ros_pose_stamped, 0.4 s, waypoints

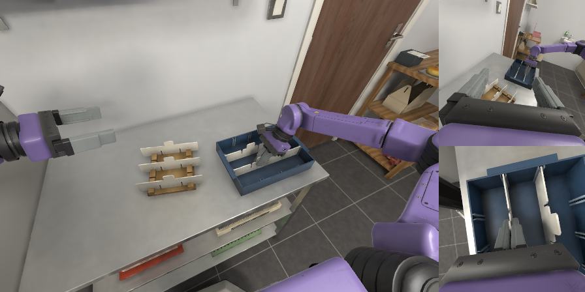R 480 -303 52, -4 48 -88, 100 8 0, 7. L 500 120 337, 34 -91 -26, -93 -36 3, 94. Base. Camera 126 -26 605, 64 -22 -74, -32 -95 0
right_pose: {position: {x: 0.4804, y: -0.3029, z: 0.0515}, orientation: {x: -0.659, y: -0.710, z: -0.168, w: 0.182}}
right_gripper: {position: 0.0068}
left_pose: {position: {x: 0.5001, y: 0.1199, z: 0.3375}, orientation: {x: 0.658, y: -0.442, z: 0.495, w: 0.356}}
left_gripper: {position: 0.0940}
base: {forward: 0.0000, left: 0.0000, turn_left: 0.000}

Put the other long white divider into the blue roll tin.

right_pose: {position: {x: 0.4800, y: -0.3029, z: 0.0490}, orientation: {x: -0.664, y: -0.705, z: -0.168, w: 0.182}}
right_gripper: {position: 0.0000}
left_pose: {position: {x: 0.4997, y: 0.1201, z: 0.3375}, orientation: {x: 0.657, y: -0.442, z: 0.496, w: 0.356}}
base: {forward: 0.0001, left: 0.0000, turn_left: 0.000}
